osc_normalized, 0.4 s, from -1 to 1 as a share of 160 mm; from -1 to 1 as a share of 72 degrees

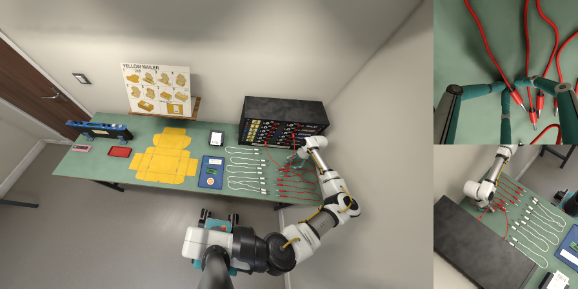R 590 -474 833, -8 16 -98, -87 47 14, 13, tips 0 -8 199, 19 11 200, -8 5 199. Base. Camera 75 1 1861, 50 9 -86, 16 -99 -1

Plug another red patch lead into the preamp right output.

[-0.007, -0.004, -0.004, 0.000, 0.000, 0.000, 0.96, 0.000, 0.047, -0.008, -0.036, -0.013, 0.000, 0.027, -0.015, 0.000, 0.000, 0.000, 0.000]
